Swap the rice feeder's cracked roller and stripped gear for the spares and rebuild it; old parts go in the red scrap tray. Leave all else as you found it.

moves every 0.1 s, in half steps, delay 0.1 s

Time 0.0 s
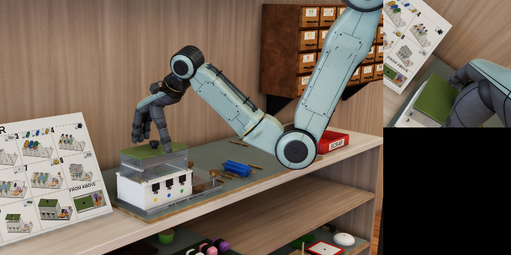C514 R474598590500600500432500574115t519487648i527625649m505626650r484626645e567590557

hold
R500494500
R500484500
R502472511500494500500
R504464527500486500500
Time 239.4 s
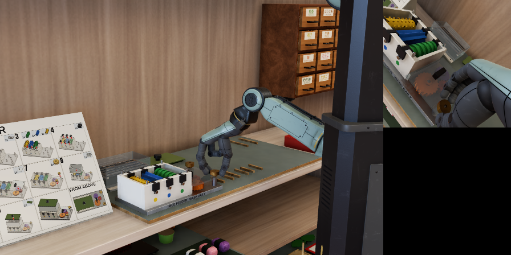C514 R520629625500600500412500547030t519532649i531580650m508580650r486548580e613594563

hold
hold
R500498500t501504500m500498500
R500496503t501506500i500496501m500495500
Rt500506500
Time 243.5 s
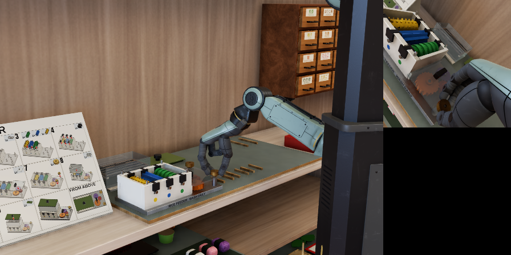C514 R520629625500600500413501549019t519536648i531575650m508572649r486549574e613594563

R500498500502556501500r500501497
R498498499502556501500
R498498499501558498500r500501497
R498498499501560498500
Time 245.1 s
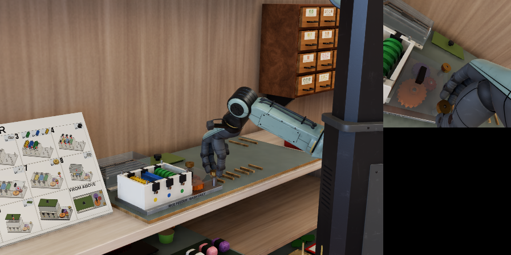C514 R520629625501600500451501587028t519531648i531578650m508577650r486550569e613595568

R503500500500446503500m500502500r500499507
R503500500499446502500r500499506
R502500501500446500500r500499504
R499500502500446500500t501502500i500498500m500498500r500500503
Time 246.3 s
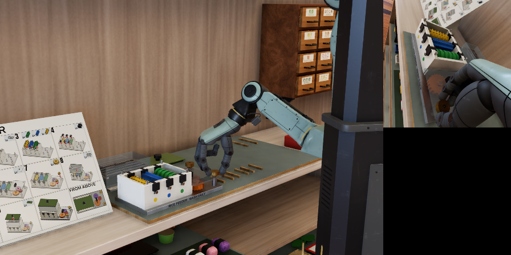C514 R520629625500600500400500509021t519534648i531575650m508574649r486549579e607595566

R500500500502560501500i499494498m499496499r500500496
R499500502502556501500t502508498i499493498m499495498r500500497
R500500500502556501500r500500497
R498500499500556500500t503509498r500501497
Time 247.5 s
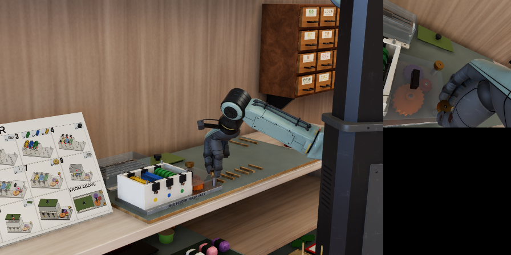C514 R520629625500600501490499599018t518535648i531572650m508573649r486551568e605596572

R502500501498554499500t502504499i499498499m500498499
R502500501500524497500t501500500i500501500m500499500r500499501
Rt502500500m500500499r500499501
Rt502500500m500501500
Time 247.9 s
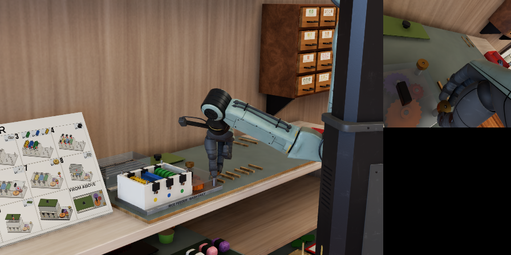C514 R520629625500600501521499598020t517534648i531573650m508574649r486551568e598596574

Rt501500500i500501500
Rt501499500i500502500m500502500
Rt501495500i500506500m500506500r500500501
Rt502494500i500508500m500507501r500498506
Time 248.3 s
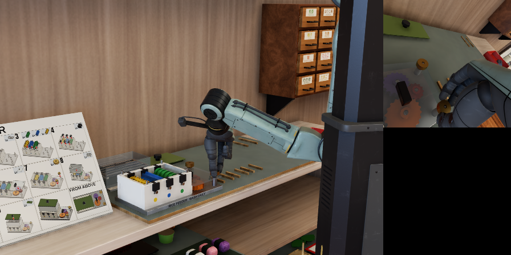C514 R520629625500600500521499598024t517533648i531575650m508575649r486551568e598596574

Rr500498507
Rt501500500r500498507
Rm500501500r500500505
Rr500500504
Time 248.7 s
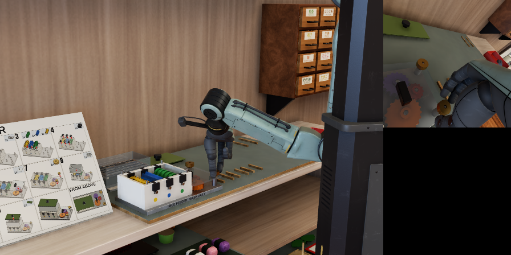C514 R520629625500600500521500598035t519528648i531583650m508581650r486548575e598596574

hold
Rm500501500
hold
R500492500
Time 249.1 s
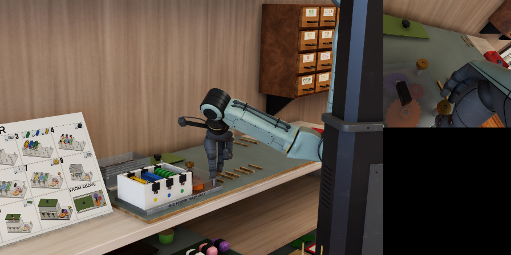C514 R520629625500600500521500598034t519529648i531583650m508583650r486548579e598596574

R500482500
R500466500
R500448500t500499500i500501500m500501500
R486438510500494500500t500496500i500505500m500505500
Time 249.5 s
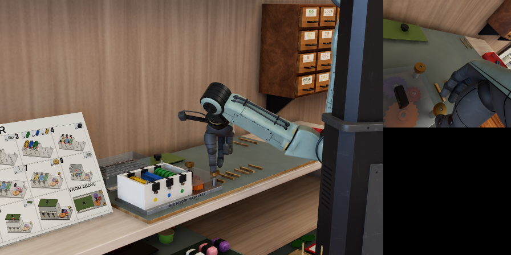C514 R520623625500600500521500598035t519529648i531583650m508583650r486548579e596596575

R464438526500486500500t500492500i500508500m500508500
R445454544500478500500t500490500i500510500m500510500
R428482557500470500500t500489500i500510500m500510500
R420498561500466500500t500489500i499511500m500511500
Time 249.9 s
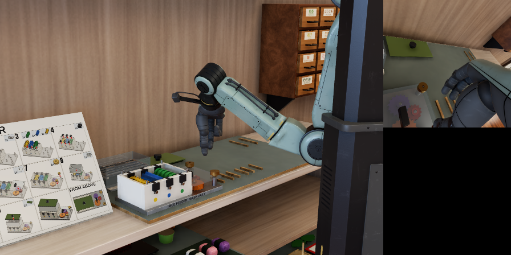C514 R511612632500600500508500600053t519520648i531592650m508592650r486548579e587595578

R417500559500466500500t500489500i499511500m500511500
R414500552502464501500t500489500i500511500m500511500
R411502543502464501500t500489500i500510500m500511500
R408502531500464503500t501489500i500510500m500511500
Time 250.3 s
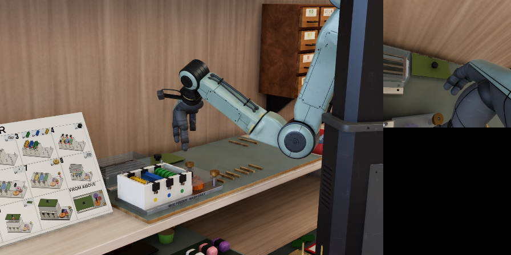C514 R492612645502600500481500598081t519507648i531607650m508607650r486548579e574592585

R404502518500464503500t501489500i500511500m500510500
R401502506500464503500t500489500m500510500
R399502495500464503500t500491500i500505501m500508500
R397502487500464503500i500504500
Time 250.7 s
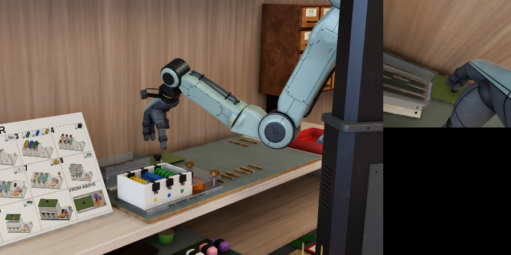C514 R468612648502600500452501588112t519490648i531620650m508621650r486548579e559586592

R399502480500466503500i500504500
R409508480500470503500
R424518483500474503500
R448524488499482504500
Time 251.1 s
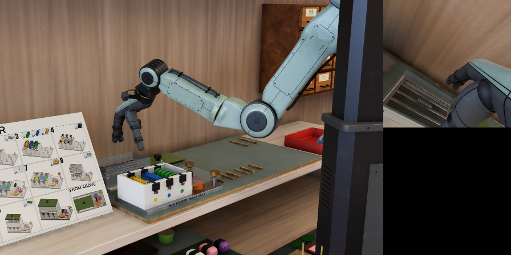C514 R448614645502600500433501574115t520489648i531623650m508623650r486548579e547579595

R476526493499492504500
R495520497
hold
R500502497
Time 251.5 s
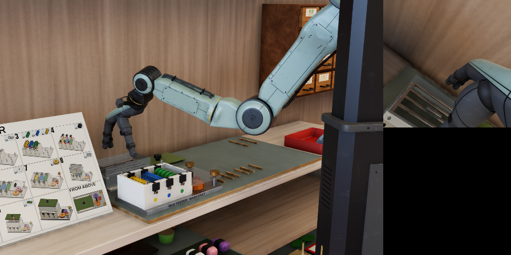C514 R445618644500600500430500571115t520489648i531622650m508623650r486548579e547579595

hold
R500502500
hold
hold
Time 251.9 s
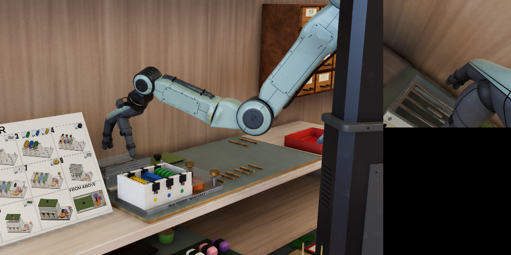C514 R444618644500600500430500572115t520489648i531622650m508623650r486548579e547579594

hold
hold
hold
hold
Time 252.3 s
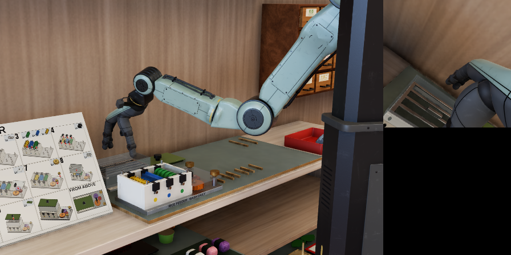C514 R444618644500600500430500572115t520489648i531622650m508623650r486548579e547579594

R500512500
R500526500
R500538500
R499542502
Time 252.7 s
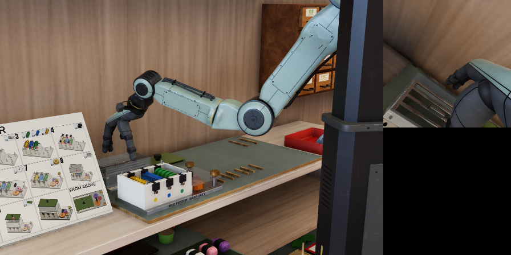C514 R444622644500600500430500572115t520489648i531622650m508623650r486548579e547579594

R502532501
R502518501
hold
hold
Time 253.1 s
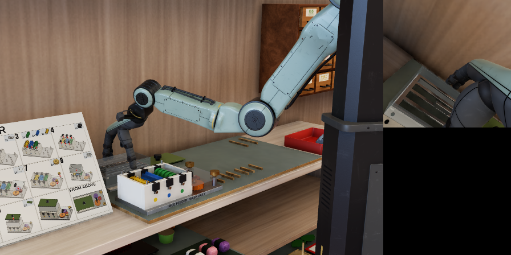C514 R444628644500600500430500572115t520489648i531622650m508623650r486548579e548580594

Rt500505501i500499500m500499500
Rt500509501i500496500m500495500
Ri500497500
Rt500505500i500504499m500495500
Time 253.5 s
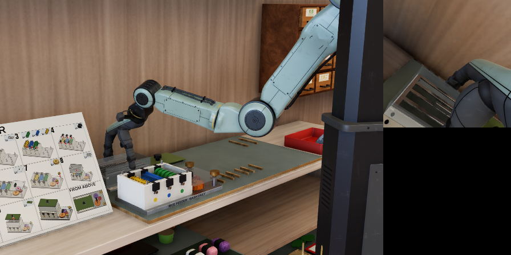C514 R444628644500600500430500572102t520497649i530616652m508619650r486548579e548580594

Ri500507498m500495500
R501500498t500499500m500495500
Rm500495500
Rm500495500
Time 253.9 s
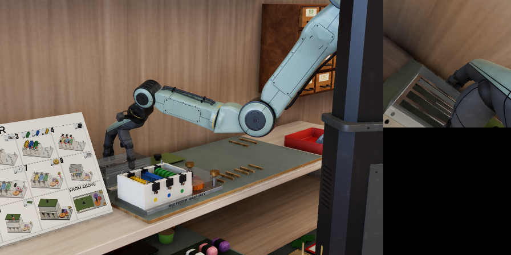C514 R444628644500600500430500572102t520496649i530621651m508614650r486548579e548580594

Rt500502500m501500500
Rt500512501i500497501m500496500r500500499
Rt500522502i500492502m500491500r500500496
Rt501527500i500489502m500487499
Rt501525500m500486499r500500496
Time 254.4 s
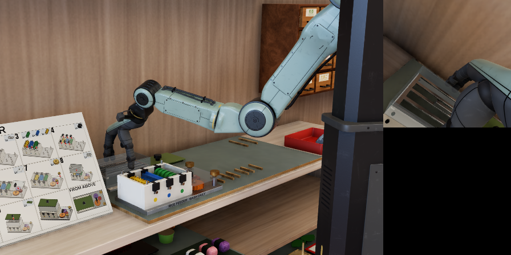C514 R445628644500600500430500572095t520501649i530616652m508613650r486548577e548580594

Rt501525500m500485499r500500497
Rr500500497
Rm500485499r500501497
Rr500501497
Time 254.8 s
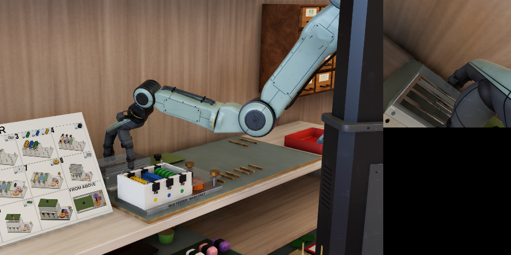C514 R445628644500600500430500571093t520502649i530615652m508613650r486549573e548580594

R499498502
R499488502t500525500r500501497
R500472500
R500446500
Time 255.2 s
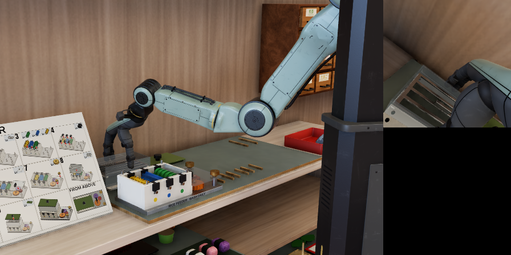C514 R444626644500600500430500572093t520502649i530615652m508613650r486550569e548580594

R501422498r500502499
R501404498
R504400491
R519412469
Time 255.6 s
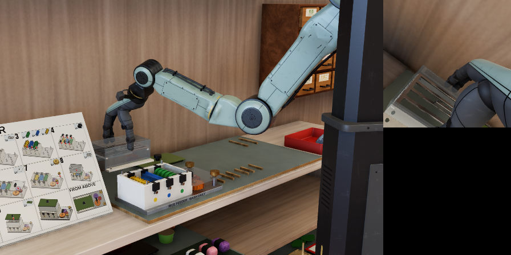C514 R445607643499600500430499572093t520502649i530615652m508613650r486552568e545578595

R539432447
R555462429
R560486418
R562500414
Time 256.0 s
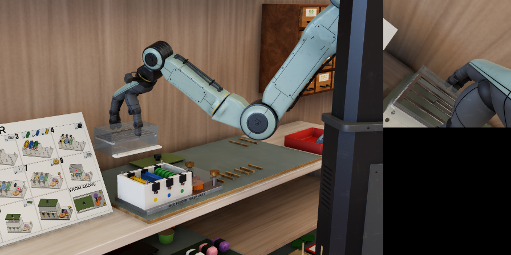C514 R454598631499600501430499572093t520502649i530615652m508613650r486552568e549581591

R562500414
R564500415498500496500
R563500417
R556506424
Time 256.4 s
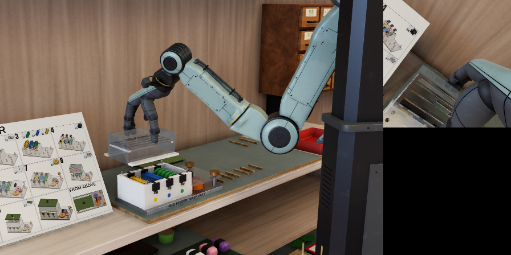C514 R469598610500600501430499572093t520502649i530615652m508613650r486552568e564589580

R545512439
R528518463
R512520486
R502514497
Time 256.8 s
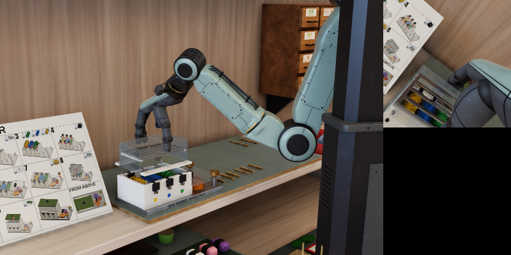C514 R476601602500600501430500572093t520502649i530615652m508613650r486552568e570592577

hold
hold
hold
hold
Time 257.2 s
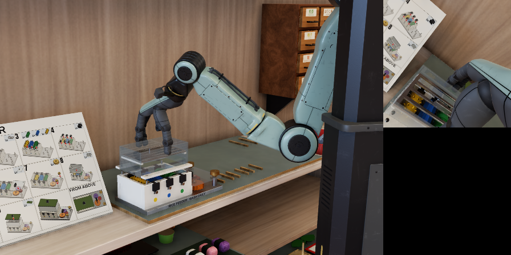C514 R476603602501600500430501572093t520502649i530615652m508613650r486552568e571592576

R502502501
R502508501503502500500
R503512500
R501514498
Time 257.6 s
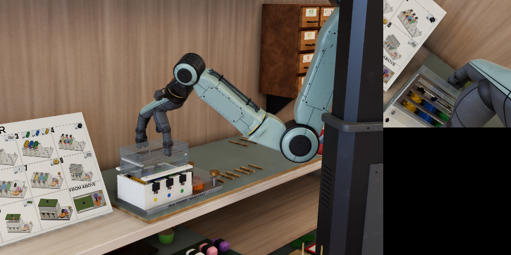C514 R476604602501600501431500572093t520502649i530615652m508613650r486552568e572592576

R502514501
R502510501
hold
hold
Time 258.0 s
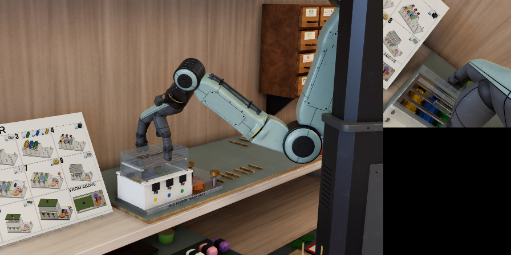C514 R476607602501600501431500572093t520502649i530615652m508613650r486552568e574593576

R500498500
hold
R500500500t499519501i500496501m500488500
Rt500506500i500499500m500496500
Rt500499500i500501500m500501500
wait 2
Rt500500501i500501500m500501500
Rt500498500m500503500
Rt500491499i500503499m500509500r500498503
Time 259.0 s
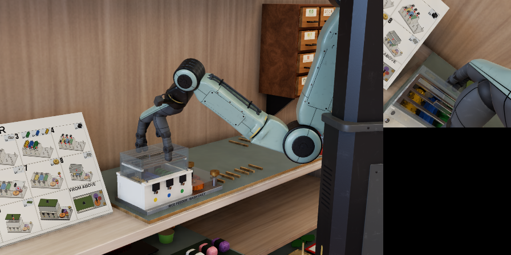C514 R476607602501600501431500572098t520499649i531618652m508615650r486552568e574593576

Rt500490499i500506498r500497507
Ri500508498r500497508
Ri500509497r500499507
Ri500505498r500499505
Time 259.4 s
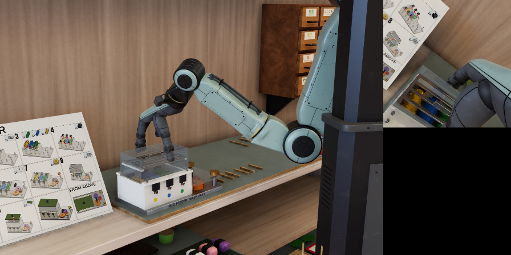C514 R476607602501600501431500572115t520489648i531624650m508624650r486549575e574593576

Ri500501500r500500503
Ri500499501r500500502
hold
hold
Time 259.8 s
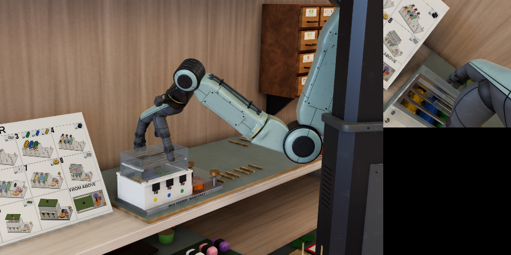C514 R476607602501600501431500572115t520489648i531626649m508624650r486549579e574593576

R502488501
R502476501i500501500
R500462500i501500500
R498456506t500504501i500498500m500498500
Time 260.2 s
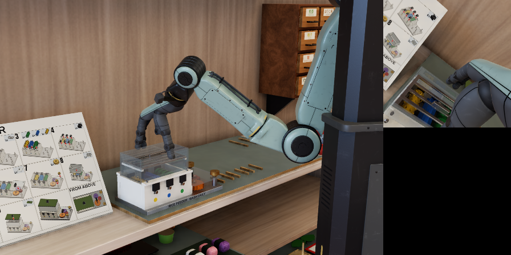C514 R476604602501600501431500572115t520489648i530624650m508624650r486549580e572592576

R496464537500498500500t500508501i500495501m500495500
R496480573500496500500t499511500i500492500m500492500
R495492594500494500500t499511500i500491500m500490500
R497498603500494500500t500510500i500490500m500489500
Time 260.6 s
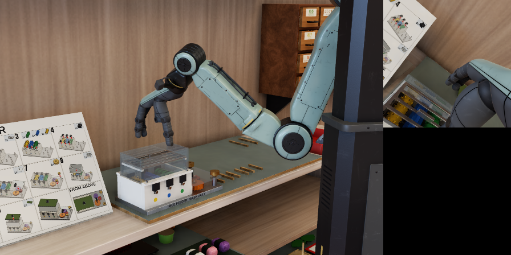C514 R475597613501600501429500571099t520499649i531616650m508617650r486549580e567590581

R497500603499494502500t500510500i500490500m500489500
R497498603500494500500t500510500i500490500m500489500
R497498603502494501500t500511500i500490500m500489500
R494500603502494501500t500510500i500490500m500489500
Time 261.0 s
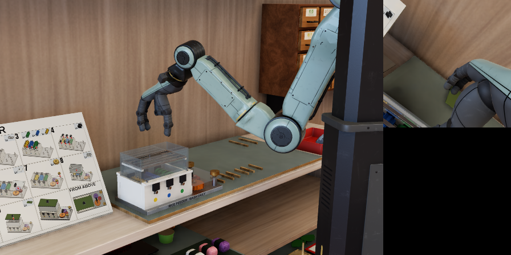C514 R474597633501600500426501568076t519510649i531605650m508605650r486549580e564589588

R494500603502496501500t500509500i500489500m500490500
R497500603502496501500t500508500i500489500m500494500
R497500603500494503500t500502500i500495500m500495500
R495500601500494503500t500502500i500496500m500496500
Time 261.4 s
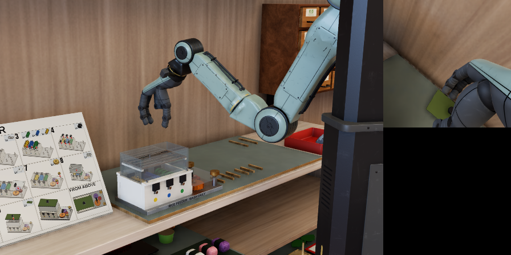C514 R473597658501600500423501564049t519522649i531590650m508592650r486549580e559583603

R497500603502496501500i500497500m500498500
R496506600502496501500t501510498i500493499m500495499r500500498
R495530587502496501500t500502500i500500499m500499500r500499500
R496560568502496501500i500502500r500500501
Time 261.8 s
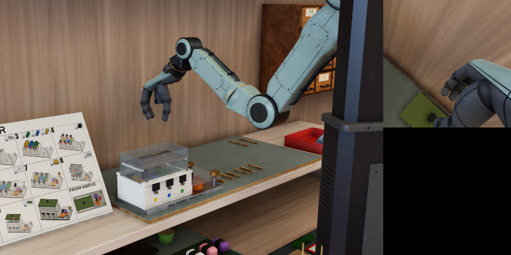C514 R472598678501600500421501561043t520525649i531586650m508588650r486549579e556578612

R498584538r500500501
R499596512
R500594497
R501580496
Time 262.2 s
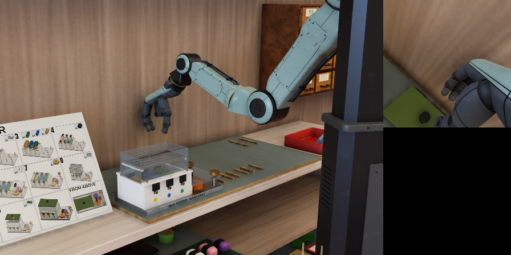C514 R472614689501600500420501559044t520525649i531588650m508588650r486548580e558577616

R500558497
R500536497
R498516496
hold
